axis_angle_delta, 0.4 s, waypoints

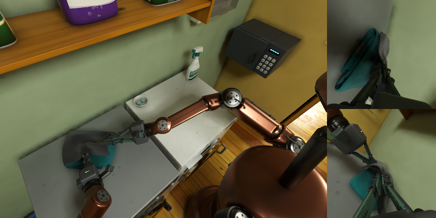R 714 423 145, 46 85 -26, 63 -11 77, 5. L 740 534 99, 91 -14 -39, 39 -6 92, 4. Camera 330 475 842, 42 -43 -80, -65 -76 7

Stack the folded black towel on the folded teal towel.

right position: 0.0 0.0 0.0; rotation: 0.82 0.51 -0.26 0.1; gripper: 0.0
left position: -3.3 2.4 0.5; rotation: 0.94 0.30 0.18 0.5; gripper: 0.6
